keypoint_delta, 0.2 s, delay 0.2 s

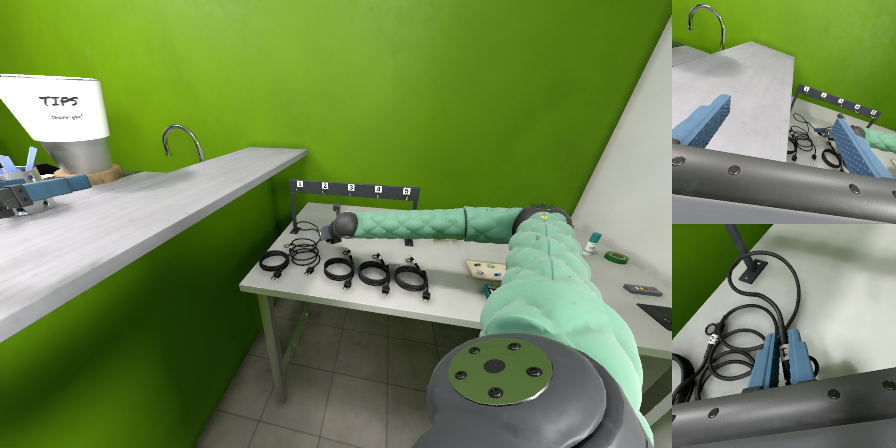R -47 477 841, -41 58 71, 88 4 47, 12. L -435 111 346, 14 7 99, 99 -9 -14, 110. Camera 542, 0 45 89, 100 0 0

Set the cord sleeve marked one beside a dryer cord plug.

R473482415554498531537499509 L500500501
